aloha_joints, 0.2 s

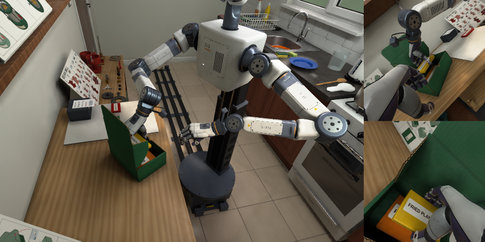R joints 60 17 -74 94 28 -82 66, 585 11 962, 0 0 -100, 100 8 0, 75, tips 15 1 124, 21 90 125, 4 91 125, -12 91 122, -27 89 109. L joints 12 74 -44 137 26 -25 35, 408 160 986, 30 -28 -91, -66 63 -41, 42, tips 15 -18 124, 21 -75 125, 4 -76 125, -13 -76 122, -28 -77 110. Torso joints 780. Base. Camera 886 635 1654, -52 -57 -64, -77 64 5
[0.218, 1.286, -0.771, 2.387, 0.450, -0.432, 0.607, 0.44, 0.015, -0.018, 0.124, 0.021, -0.075, 0.125, 0.004, -0.076, 0.125, -0.013, -0.076, 0.122, -0.028, -0.077, 0.110, 1.053, 0.299, -1.285, 1.637, 0.496, -1.435, 1.150, 0.78, 0.015, 0.001, 0.124, 0.021, 0.090, 0.125, 0.004, 0.091, 0.125, -0.012, 0.091, 0.122, -0.027, 0.089, 0.109, 0.780, 0.000, 0.000, 0.000]

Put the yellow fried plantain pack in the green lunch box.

[0.219, 1.285, -0.772, 2.387, 0.451, -0.432, 0.606, 0.44, 0.015, -0.019, 0.125, 0.021, -0.075, 0.125, 0.004, -0.076, 0.125, -0.013, -0.075, 0.122, -0.027, -0.078, 0.110, 1.035, 0.304, -1.293, 1.626, 0.477, -1.410, 1.154, 0.63, 0.015, 0.020, 0.124, 0.021, 0.081, 0.126, 0.004, 0.086, 0.125, -0.013, 0.088, 0.122, -0.027, 0.089, 0.109, 0.780, 0.000, 0.000, 0.000]
